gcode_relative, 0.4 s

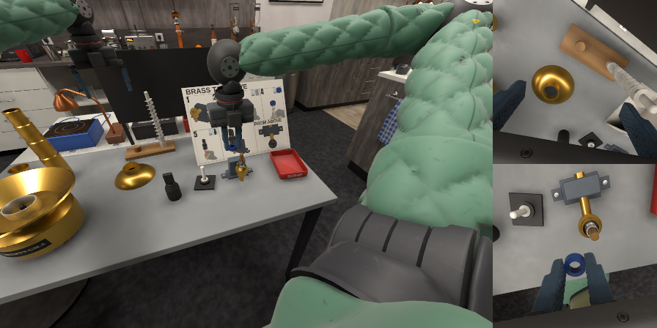R 493 -314 188, 0 0 -100, -36 -93 0, 23. L 900 -112 282, 0 0 -100, 0 -100 0, 110. Camera 126 -61 476, 60 -50 -63, -64 -77 0

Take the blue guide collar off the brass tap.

T1 G91 G1 X-3.8 Y89.4 Z-0.5 A-0.2 B0.0 C-0.1 S18.0
T2 G91 G1 X0.6 Y-0.7 Z-0.6
